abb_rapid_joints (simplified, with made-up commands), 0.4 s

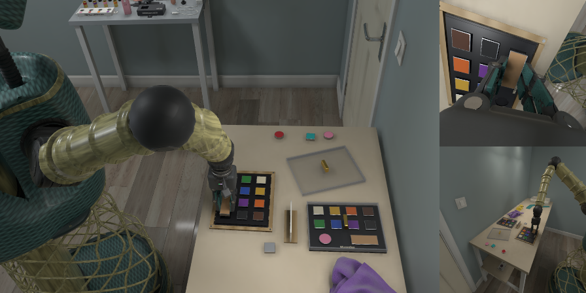R joints 151 45 0 137 -83 -38 2, 476 -357 47, 0 0 -100, -81 59 0, 31. Torso joints 578. Base. Camera 133 -1164 1136, 28 66 -69, 88 -47 -9
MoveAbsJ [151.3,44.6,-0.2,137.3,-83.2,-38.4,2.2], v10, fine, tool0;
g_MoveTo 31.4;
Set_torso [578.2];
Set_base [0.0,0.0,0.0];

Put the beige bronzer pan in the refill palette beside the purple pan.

MoveAbsJ [150.9,44.6,-0.3,137.2,-83.7,-37.9,2.4], v10, fine, tool0;
g_MoveTo 26.6;
Set_base [0.1,0.0,0.0];
